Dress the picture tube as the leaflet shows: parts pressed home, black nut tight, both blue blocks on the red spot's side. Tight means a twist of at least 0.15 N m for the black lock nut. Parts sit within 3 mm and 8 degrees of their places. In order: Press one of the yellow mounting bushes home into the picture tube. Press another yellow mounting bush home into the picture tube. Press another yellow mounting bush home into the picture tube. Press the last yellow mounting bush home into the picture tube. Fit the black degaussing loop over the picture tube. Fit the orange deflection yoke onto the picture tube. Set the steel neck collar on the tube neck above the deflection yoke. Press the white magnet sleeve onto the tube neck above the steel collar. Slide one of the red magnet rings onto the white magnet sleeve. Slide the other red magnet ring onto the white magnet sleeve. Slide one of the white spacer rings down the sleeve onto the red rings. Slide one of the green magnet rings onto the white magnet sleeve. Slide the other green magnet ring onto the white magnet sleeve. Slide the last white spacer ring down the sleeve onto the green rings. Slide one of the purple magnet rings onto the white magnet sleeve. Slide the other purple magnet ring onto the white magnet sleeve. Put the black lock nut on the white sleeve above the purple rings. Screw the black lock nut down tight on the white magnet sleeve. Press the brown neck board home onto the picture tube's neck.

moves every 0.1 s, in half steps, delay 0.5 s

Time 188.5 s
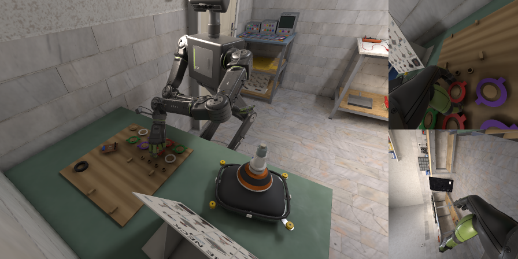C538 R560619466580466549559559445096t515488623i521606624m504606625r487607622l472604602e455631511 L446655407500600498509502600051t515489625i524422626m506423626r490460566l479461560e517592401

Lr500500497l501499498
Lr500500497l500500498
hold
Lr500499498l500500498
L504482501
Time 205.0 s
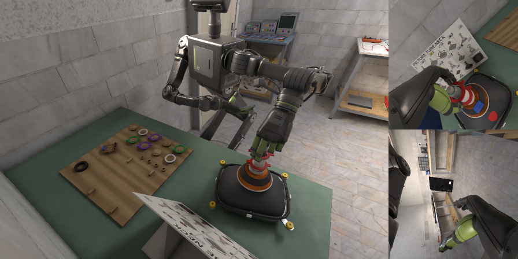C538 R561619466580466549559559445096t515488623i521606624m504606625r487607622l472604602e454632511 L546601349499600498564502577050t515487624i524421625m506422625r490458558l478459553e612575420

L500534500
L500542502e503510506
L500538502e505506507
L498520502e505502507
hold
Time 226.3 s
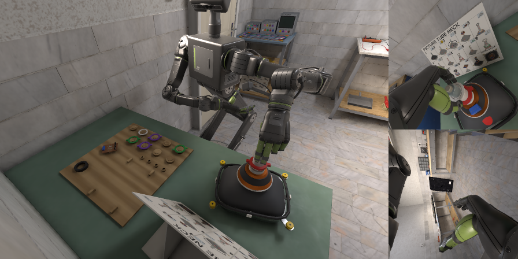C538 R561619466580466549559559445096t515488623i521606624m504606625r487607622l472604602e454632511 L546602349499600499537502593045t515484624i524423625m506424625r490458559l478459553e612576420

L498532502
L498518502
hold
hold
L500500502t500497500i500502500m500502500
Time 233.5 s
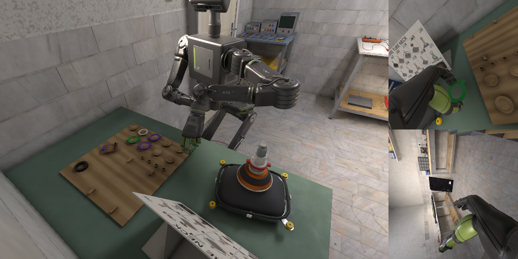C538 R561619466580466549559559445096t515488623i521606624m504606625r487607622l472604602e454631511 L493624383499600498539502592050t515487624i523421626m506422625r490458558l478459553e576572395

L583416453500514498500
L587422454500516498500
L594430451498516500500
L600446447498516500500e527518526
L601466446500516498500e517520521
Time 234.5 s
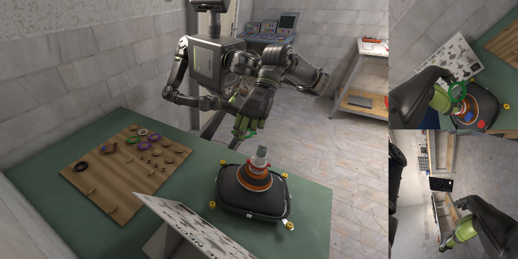C538 R561619466580466549558560445096t515488623i521606624m504606625r487607622l472604602e454632511 L538586354498600499561502579050t515486624i523421626m506422625r490458558l478459553e606575413

L498498502
hold
L500502500502502500500
L498506498505506505500
L498516498505506507500
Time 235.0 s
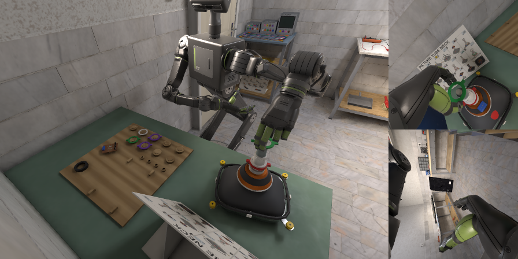C538 R561619466580466549559559445096t515488623i521606624m504606625r487607622l472604602e454632511 L546590349498600498564502577050t515486624i523421626m506422625r490458558l478459553e609576416

L498530502
L498536502
L498534502500500500500
L498524502
L499510504
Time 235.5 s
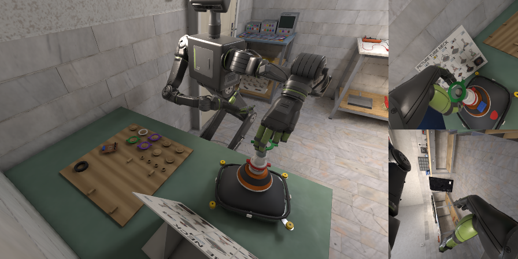C538 R561619466580466549559559445096t515488623i521606624m504606625r487607622l472604602e454632511 L546592348496600501566502575050t515486624i523421626m506422625r490458558l478459553e609577417

hold
L500498502
hold
L498500500
L498504500
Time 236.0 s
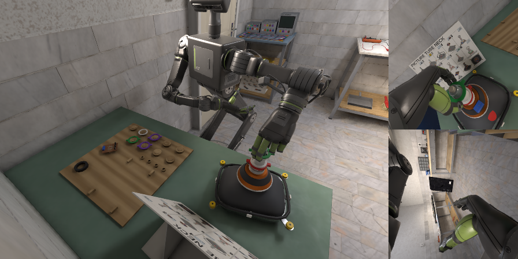C538 R561619466580466549559559445096t515488623i521606624m504606625r487607622l472604602e454632511 L546600349495600501567502575050t515486624i523421626m506422625r490458558l478459553e611577419

L498506500
L498508502
L498506502
L500502502
hold
L498500502
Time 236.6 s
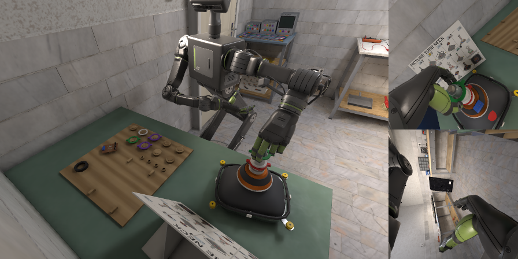C538 R561619466580466549559559445096t515488623i521606624m504606625r487607622l472604602e454632511 L546601348495600501567502575050t515486624i523421626m506422625r490458558l478459553e611577419

hold
L498506502
L498520502
L498530502
L498530502
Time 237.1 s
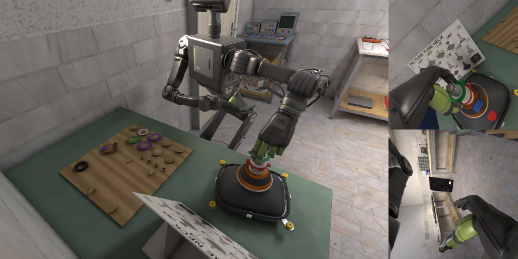C538 R561619466580466549559559445096t515488623i521606624m504606625r487607622l472604602e454632511 L546602348495600501567502575050t515487624i523421626m506422625r490458558l478459553e611578420

L498522502
Le498510500
hold
hold
hold
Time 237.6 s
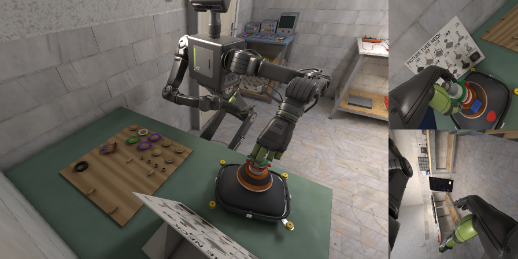C538 R561619466580466549559559445096t515488623i521606624m504606625r487607622l472604602e454632511 L546609348496600501567502575050t515487624i523421626m506422625r490458558l478459553e612578421

hold
hold
Lt502493500i500503499m500502500
L496498501
hold
hold
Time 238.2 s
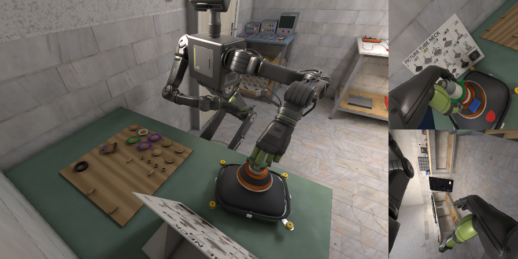C538 R561619466580466549559559445096t515488623i521606624m504606625r487607622l472604602e454631511 L546610348496600501567502575050t515487624i523421626m506422625r490458558l478459553e612579421

L498498502t501494500i500502500m500501500
Lt500498500i500501500
Lt500501500i500499500m500499500
L498492502t500503500i500497500m500497500
L498466502t500505500i500495500m500494500
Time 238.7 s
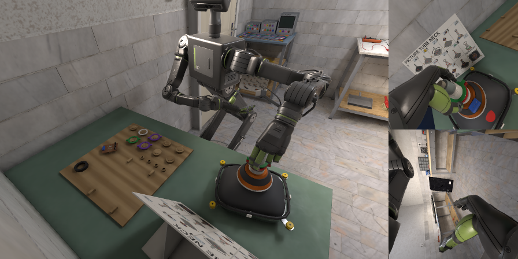C538 R561619466580466549559559445096t515488623i521606624m504606625r487607622l472604602e454631511 L546610348496600501567502575051t515488625i524421625m506422625r490458558l478459553e612579421

L497436504t500515500i500485500m500484500r500500502l500501502
L488418510t500512500r500500504l500502503
L471420520500498500500l500501502
L436462539500492498500r500500503l500500502
L403506557500490498500r500500502l501500502
L390528563500488500500r500500502
L390534561500488500500r500500502l501500502
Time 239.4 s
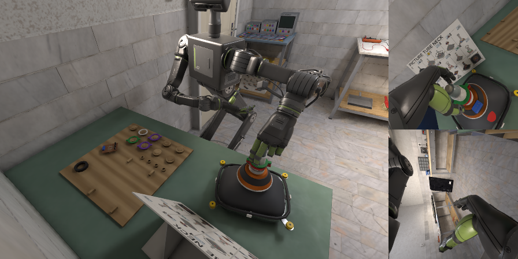C538 R561619466580466549559559445096t515488623i521606624m504606625r487607622l472604602e454631511 L544596350495600501566502575080t515501625i524406625m506406625r490459561l478460555e610577418

L393536560500488500500t500499500
L393538560500486500500r500501501
L392540562500486500500r500501501l500501501
L393540560500486500500
L393540560500486500500e400486448
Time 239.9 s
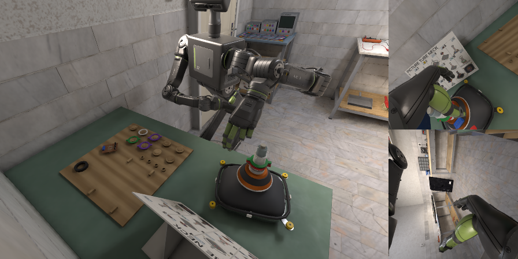C538 R561619466580466549559559445096t515488623i521606624m504606625r487607622l472604602e454631511 L521598363496600501560502580082t515502625i524405625m506405625r490459564l479460558e604573411

L395542560500486500500e385484454
L395542558500484500500e376490460
L397542558500484500500e362496473
L395544560500484500500e359502484
L397546560498484500500e361510497
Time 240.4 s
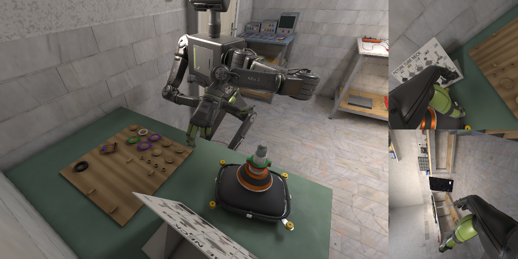C538 R561619466580466549559559445096t515488623i521606624m504606625r487607622l472604602e454631511 L491610379497600500549502587081t515501625i524405625m506405625r490460566l478461559e581569397

L396546562498486500500e361518511
L398544562500486500500e361522527
L398544564500484498500e365528538
L398542566498484500500e374530551
L398544566498484500500e380534564
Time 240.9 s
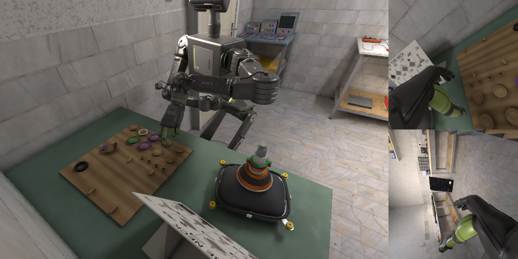C538 R560619466580466549559559445096t515488623i521606624m504606625r487607622l472604602e454631511 L459624397498600499534502594081t515501625i524405625m506405625r490460566l478461559e543568391

L398544566500484500500e388532575
L399540569500486500500e390530590
L406538567500486500500e406530596
L425530556500488502500
L448520541498492502500
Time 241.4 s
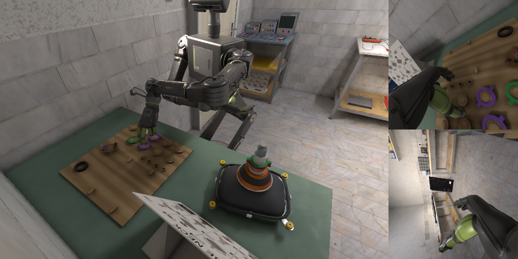C538 R560619466580466549559559445096t515488623i521606624m504606625r487607622l472604602e455631511 L431637415500600498519502598081t515501625i524405625m506405625r490460566l478461559e507575404

L475510521
L493502507
hold
hold
hold
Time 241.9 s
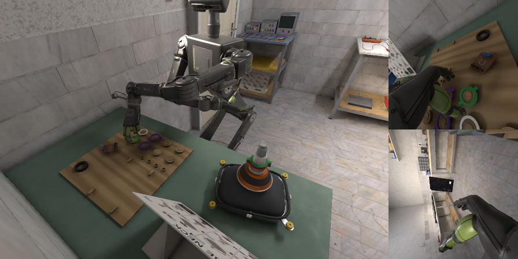C538 R560619466580466549559559445096t515488623i521606624m504606625r487607622l472604602e455631511 L411646429500600498509502600081t515501625i524405625m506405625r490460566l478461559e484583427

hold
L502496500
hold
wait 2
L501506504t500496500i500506500m500505500e502516502
L501514506e506524503
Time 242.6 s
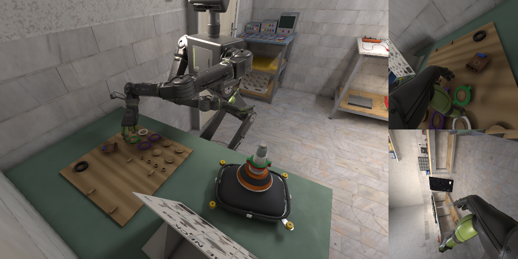C538 R560619466580466549559559445096t515488623i521606624m504606625r487607622l472604602e455631511 L411646429500600498509502600081t515501625i524405625m506405625r490460566l478461559e484583428

L501518506t500496500i500506500m500505500e505528505
L501518504500502500500t500496500i500504500m500505500
L501520504
L500516502t500496500
L502518502i500502500m500502500
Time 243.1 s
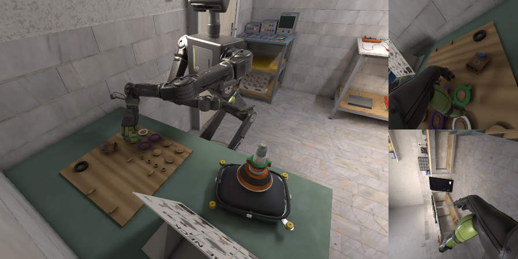C538 R560619466580466549559559445096t515488623i521606624m504606625r487607622l472604602e455631511 L411648429500600498509502600074t515498625i524410625m506409625r490460566l478461559e484586428

L502516502i500500501m501500500
L502508502t500497500i500502500m500502500
Lt499500500i500499500m500499500
hold
L500498502t500501500i500499500m500499500
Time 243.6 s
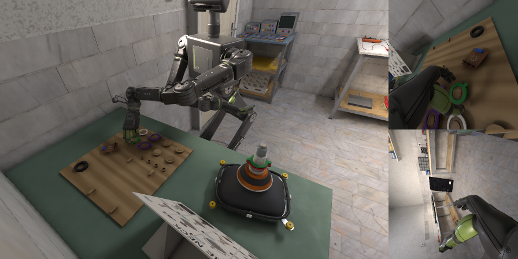C538 R560619466580466549559559445096t515488623i521606624m504606625r487607622l472604602e455631511 L411654430500600498510502599064t515493625i524414625m506414625r490460566l478461559e484590430

hold
Lt500496500i500505500m500505500
hold
L502500502i500505500m500505500
Lt500497500i500505500m500505500
Lt500496500i500505500m500505500
L500498502i500505500m500505500
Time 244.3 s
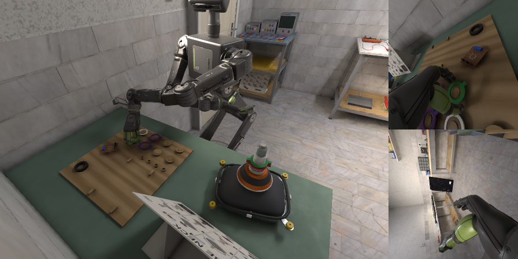C538 R560619466580466549559559445096t515488623i521606624m504606625r487607622l472604602e455631511 L411655430500600498510502599062t515492625i524415625m506415625r490460566l478461559e484591430

Lt500499500i500501500m500501500
L502492502t501494499i500502499m500502499r500500499l501499499
L506470497t501493499r500500497l501499497
L516446488500502500500t500492499i500503499m500503499
L544440462500506500500i499504500m500504499r500500497l500500497
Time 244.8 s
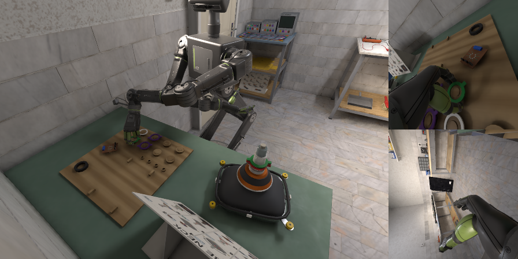C538 R560619466580466549559559445096t515488623i521606624m504606625r487607622l472604602e455631511 L411655430500600498510502599051t515488625i524422626m506422626r490460566l478461559e484591430

L573448438500510500500r500500497e570468407
L590450424500510500500l500500498e589466401
L593448426500510500500r500499497l501499498e599468411
L594446433500512498500e606468422
L592444434500512498500e608468434
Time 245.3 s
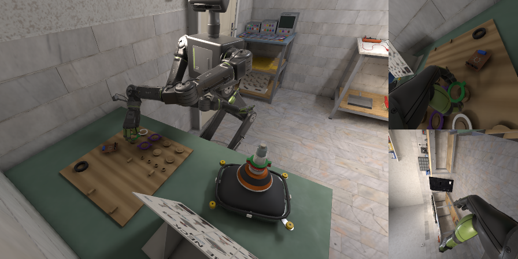C538 R560619466580466549559559445096t515488623i521606624m504606625r487607622l472604602e455631511 L417645424500600498513502599050t515487624i524422625m506422625r490460562l479460556e489587422

L592444438500512498500e613468445
L593442440500512498500e613470457
L595440443500510498500e618468466
L595440445500510500500
L594440449500510500500
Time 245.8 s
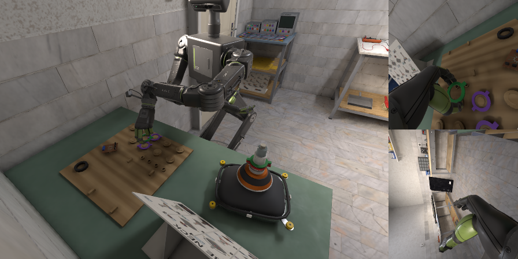C538 R560619466580466549559560445096t515488623i521606624m504606625r487607622l472604602e455631511 L443631404499600498524502597050t515487624i523422625m506422625r490459559l479459554e516578399

L596438449500510498500
L596438451500508498500
L597438453500508500500
L599438453500508500500
L599440453500508500500
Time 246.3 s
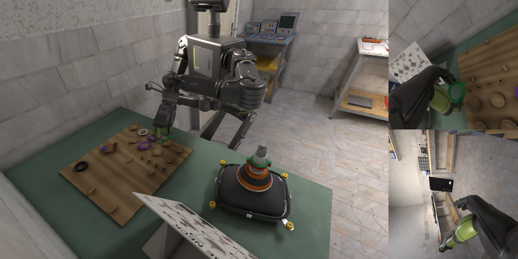C538 R561619466580466549559560445096t515488623i521606624m504606625r487607622l472604602e454631511 L469615387499600498534502594050t515487624i523422625m506422625r490459559l479459554e548571391

L601444456500508498500
L601446456498506498500
L603450454498506500500
L606454452500506500500
L608462453
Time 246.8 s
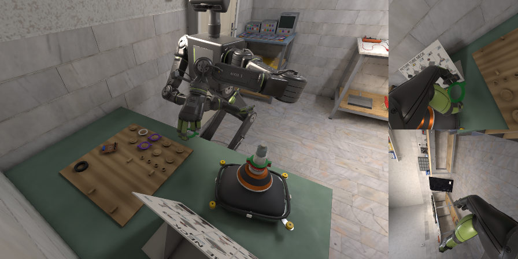C538 R561619466580466549559559445096t515488623i521606624m504606625r487607622l472604602e454631511 L496599373499600499541502591050t515487624i523422625m506422625r490459559l479459554e579568396

L608470453500504498500
Re502500498 L606482450e543520538
L600496451498502500500
L574516464
L545528478
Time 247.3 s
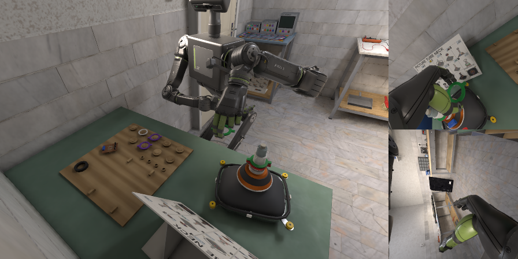C538 R561619466580466549559559445096t515488623i521606624m504606625r487607622l472604602e454631511 L523587361499600499545502589050t515487624i523422625m506422625r490459559l479459554e599571408

L518518490
L502504498
hold
hold
hold
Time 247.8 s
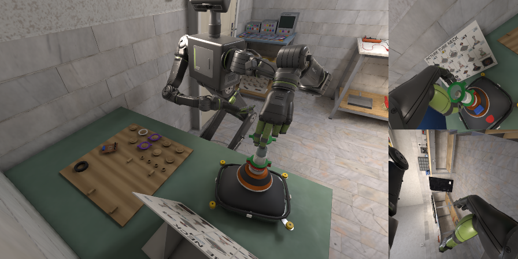C538 R561619466580466549559560445096t515488623i521606624m504606625r487607622l472604602e454631511 L546590349499600498547502588050t515487624i523422625m506422625r490459559l479459554e609575416

hold
hold
L496498501
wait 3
L495518503
L494538503
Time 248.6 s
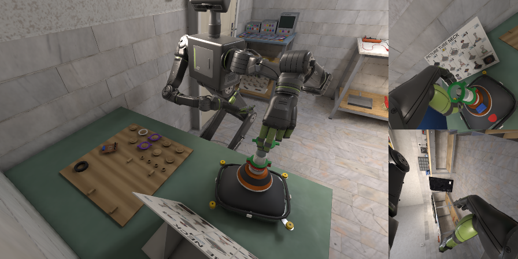C538 R561619466580466549559559445096t515488623i521606624m504606625r487607622l472604602e454631511 L546590349499600498546502589050t515487624i523422625m506422625r490459559l479459554e609575417

L496544501502498500500
L498540502
L498524502
hold
hold
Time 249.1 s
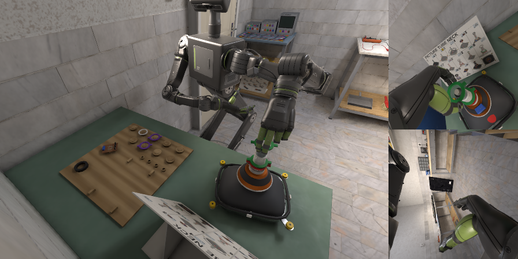C538 R561619466580466549559559445096t515488623i521606624m504606625r487607622l472604602e454631511 L546596349499600498546502589050t515487624i523422625m506422625r490459559l479459554e610575418

hold
hold
L500498500
L500500498
hold
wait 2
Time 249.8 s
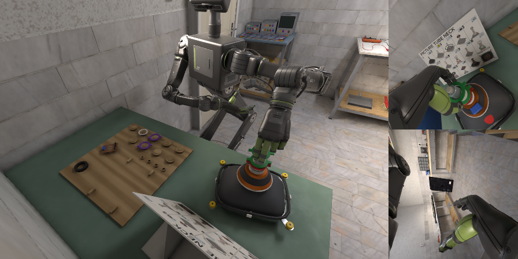C538 R561619466580466549559559445096t515488623i521606624m504606625r487607622l472604602e454631511 L545600349499600499546502589050t515487624i523422625m506422625r490459559l479459554e611575419

L497500504
L497504504
L499508504
L500508502
L500504502
L498500502
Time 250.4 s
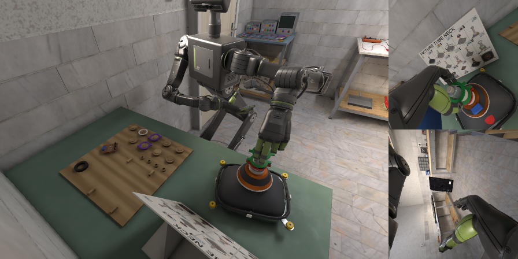C538 R561619466580466549559559445096t515488623i521606624m504606625r487607622l472604602e454631511 L546601349499600499546502589050t515487624i523422625m506422625r490459559l479459554e611575419

hold
L498498502
L498500502
L498512502
L500522502e505508507
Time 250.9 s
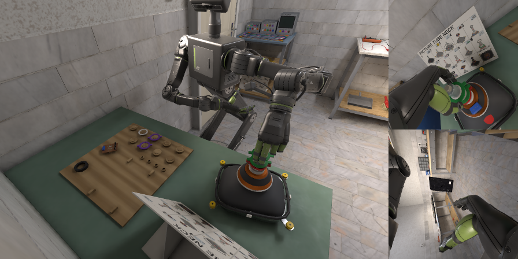C538 R561619466580466549559559445096t515488623i521606624m504606625r487607622l472604602e454631511 L546603349499600499546502589050t515487624i523422625m506422625r490459559l479459554e612575420

L500526502e507510509
L498522502
L498512502
hold
hold
Lt500495500i500503500m500503500r500499499l500500499
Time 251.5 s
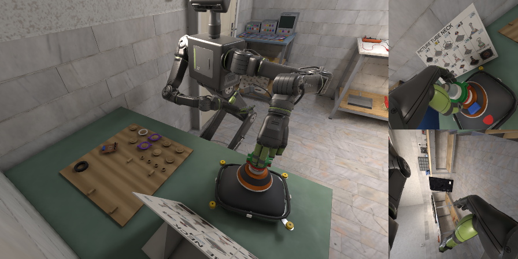C538 R561619466580466549559560445096t515488623i521606624m504606625r487607622l472604602e454632511 L546607349499600499546502589050t515487624i523422625m506422625r490459559l479459554e613576421

L498500502t500498500i500501500m500501500r500500499l500500499
Lt500501500i500499500m500499500r500501500l500500501
L500492502t500503500i500497500m500497500r500500501l500500501
L500464502t500505500i500495500m500495500
L495436503500502500500t500513500i500486500m500486500r500500502l501501502
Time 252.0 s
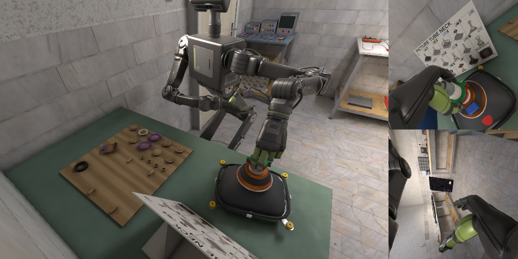C538 R561619466580466549559559445096t515488623i521606624m504606625r487607622l472604602e454631511 L546609349499600499546502589050t515487624i524422625m506422625r490459559l479459553e613576421

L482420510500504500500t500509500i500488500m500488500l501502503
L465424519498508500500r500500502
L432464539500518500500r500500502l500501502
L403506557500526500500l500500502
L394530566500528498500r500500502
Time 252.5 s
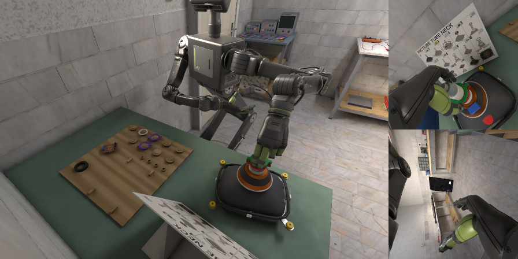C538 R561619466580466549559559445096t515488623i521606624m504606625r487607622l472604602e454631511 L545600349499600499547502588071t515497625i524411626m506412625r490459560l479460555e612576420

L395536568500528500500r500500502l500500502
L395540570500530500500r500500502
L399540571500530500500r500500502
L401542571500530500500
L401544571500530502500r500501501
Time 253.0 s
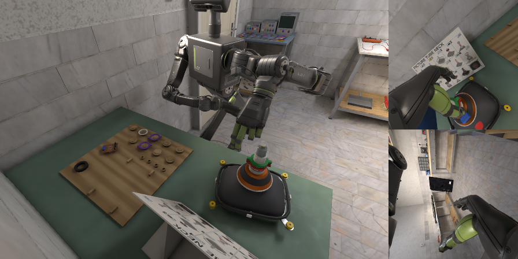C538 R561619466580466549559559445096t515488623i521606624m504606625r487607622l472604602e454631511 L526596360499600498561502579077t515500624i524407625m506407625r490459563l479461558e605573413

L403544573502530502500
Re502500498 L405544573502530500500e433494462
L407546574500530500500
L407544576498530502500
L408548578500530500500
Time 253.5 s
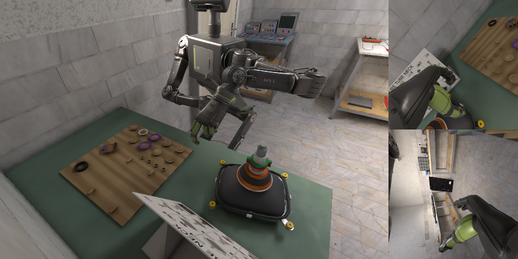C538 R561619466580466549559559445096t515488623i521606624m504606625r487607622l472604602e454631511 L495609381499600499583502556077t515500624i524407625m506407625r490460566l479461559e593571403

L408546576500530500500
L408544576500532502500e400514482
L408544578500530502500e399510488
L410542578500530502500
L410542580500530500500
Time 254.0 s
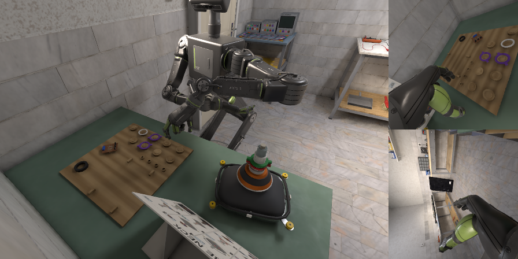C538 R560619466580466549559559445096t515488623i521606624m504606625r487607622l472604602e454631511 L469623402499600499595501530077t515500624i524407625m506407625r490460566l479461559e570571393

L410542580500530500500
L410540582500530502500
L412536580500530502500e397520532
L416532577500528502500
L431526561500522502500
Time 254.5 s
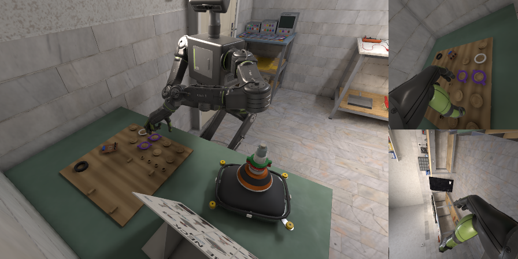C538 R560619466580466549559559445096t515488623i521606624m504606625r487607622l472604602e454632511 L444636424499600500600501501077t515500624i524407625m506407625r490460566l479461559e540576391

L451520544500514502500
L477508521500506502500
L495500507
hold
hold
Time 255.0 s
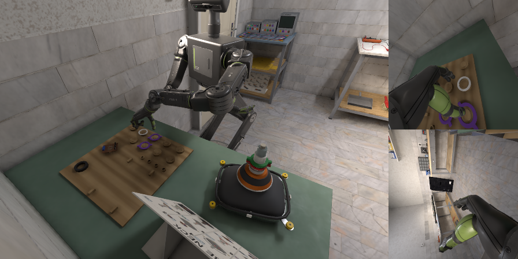C538 R560619466580466549559559445096t515488623i521606624m504606625r487607622l472604602e455631511 L422646444499600500597501476077t515500624i524407625m506407625r490460566l479461559e513582400

L500498500
hold
L500502502t500495500i500505500m500505500
L500510502
L500516502t500495500i500505500m500505500
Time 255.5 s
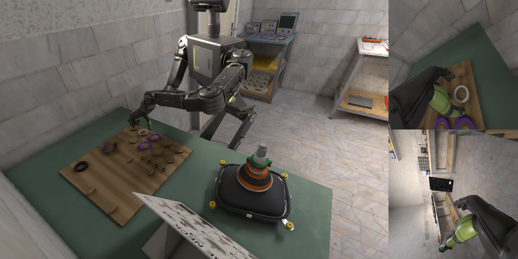C538 R561619466580466549559559445096t515488623i521606624m504606625r487607622l472604602e455631511 L421647445498600501597502475077t515500624i524407625m506407625r490460566l479461559e510583402

L498518502t500495500i500505500m500505500
L498516502t500499500i500501500m500501500
L500516502t500494500i500502500m500503500r500500499l500499499
L502518502t500497500i500502500r499500500l500499500
L500518502t500496500
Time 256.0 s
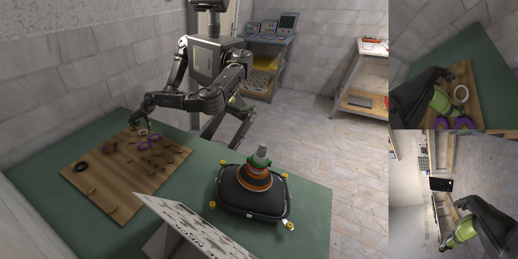C538 R560619466580466549559559445096t515488623i521606624m504606625r487607622l472604602e455631511 L420649445498600501597502475068t515495624i524412625m506412625r490460566l479461559e510585403

L500512502t500501500i500501500r500500501
Lt500501500
Lt500501500
hold
hold
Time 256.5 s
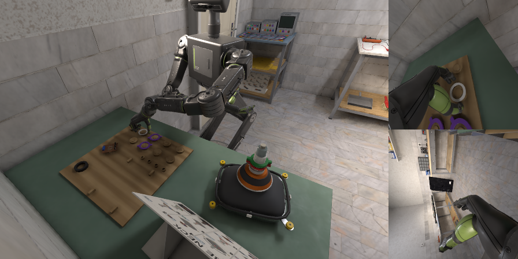C538 R560619466580466549559559445096t515488623i521606624m504606625r487607622l472604602e455631511 L420654445498600500597502475058t515490624i524416625m506416625r490460566l478461559e510588404

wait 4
L501498504t500495500i500505500m500505500
hold
Lt500495500i500505500m500505500
L502498502t500496500i500505500m500505500
Lt500496500i500505500m500505500
Lt500501500i500502500m500505500
Lt500496500m500501500r500500499
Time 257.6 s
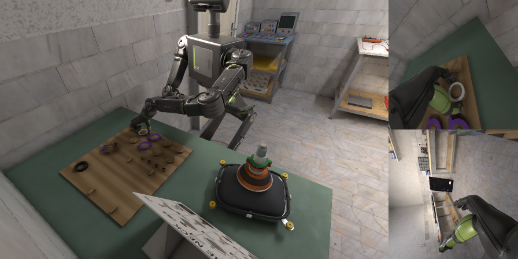C538 R560619466580466549559559445096t515488623i521606624m504606625r487607622l472604602e455631511 L420655445498600500597502475052t515487624i524420625m506420625r490460566l478460559e510588404

Lt501492499i500502499m500501499r500500497l501500498
Lm500500499
Lt500492499i500504499m500503499r500500497l501500497
Lt500494500r500500497
Li499505500r500500497l500500498
Lt500494499r500500497l500500498
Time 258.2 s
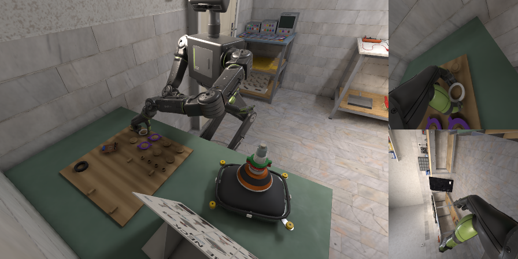C538 R560619466580466549559559445096t515488623i521606624m504606625r487607622l472604602e455631511 L421655445498600500597502475046t515485625i524423625m506424625r490460565l479460559e510588404

L502482502
L506454499r500499498l500499498e505470491
L527438482500496500500e530458476
L559438456500492500500e566460461
L582444437500488500500r499498499
